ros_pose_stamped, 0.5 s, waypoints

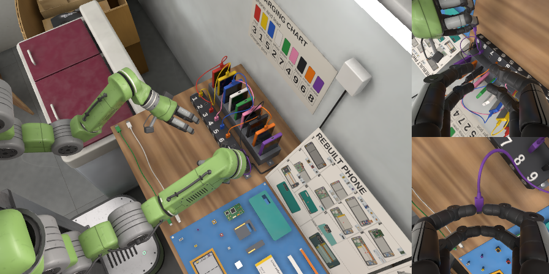R 541 -130 104, -5 26 -96, 76 -62 -21, 7, tips 18 -12 130, 18 10 130, -18 6 129, -18 -6 129. L 541 13 225, 52 -47 -71, -25 71 -66, 23, tips 19 21 146, 18 -18 146, -18 -18 146, -18 18 146. Base. Camera 366 -433 1172, 19 37 -91, 87 -49 -2
right_pose: {position: {x: 0.5406, y: -0.1298, z: 0.1041}, orientation: {x: -0.899, y: -0.417, z: -0.032, w: 0.132}}
right_gripper: {position: 0.0067}
right_thumb: {thumb_x: 0.0181, thumb_y: -0.0123, thumb_z: 0.1303}
right_index: {index_x: 0.0184, index_y: 0.0104, index_z: 0.1305}
right_middle: {middle_x: -0.0184, middle_y: 0.0061, middle_z: 0.1293}
right_ring: {ring_x: -0.0184, ring_y: -0.0057, ring_z: 0.1294}
left_pose: {position: {x: 0.5413, y: 0.0127, z: 0.2252}, orientation: {x: -0.213, y: 0.900, z: -0.314, w: 0.215}}
left_gripper: {position: 0.0230}
left_thumb: {thumb_x: 0.0185, thumb_y: 0.0211, thumb_z: 0.1464}
left_index: {index_x: 0.0184, index_y: -0.0180, index_z: 0.1461}
left_middle: {middle_x: -0.0184, middle_y: -0.0179, middle_z: 0.1463}
left_ring: {ring_x: -0.0184, ring_y: 0.0180, ring_z: 0.1461}
base: {forward: 0.0000, left: 0.0000, turn_left: 0.000}

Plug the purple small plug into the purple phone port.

right_pose: {position: {x: 0.5806, y: -0.0892, z: 0.1391}, orientation: {x: -0.766, y: -0.592, z: -0.159, w: 0.194}}
right_gripper: {position: 0.0000}
right_thumb: {thumb_x: 0.0181, thumb_y: -0.0066, thumb_z: 0.1273}
right_index: {index_x: 0.0184, index_y: 0.0026, index_z: 0.1257}
right_middle: {middle_x: -0.0184, middle_y: 0.0000, middle_z: 0.1266}
right_ring: {ring_x: -0.0184, ring_y: 0.0004, ring_z: 0.1267}
left_pose: {position: {x: 0.5526, y: -0.0120, z: 0.2372}, orientation: {x: -0.118, y: 0.897, z: -0.261, w: 0.336}}
left_thumb: {thumb_x: 0.0185, thumb_y: 0.0195, thumb_z: 0.1469}
left_index: {index_x: 0.0184, index_y: -0.0198, index_z: 0.1467}
left_middle: {middle_x: -0.0184, middle_y: -0.0207, middle_z: 0.1468}
left_ring: {ring_x: -0.0184, ring_y: 0.0194, ring_z: 0.1467}
base: {forward: 0.0003, left: 0.0004, turn_left: 0.000}
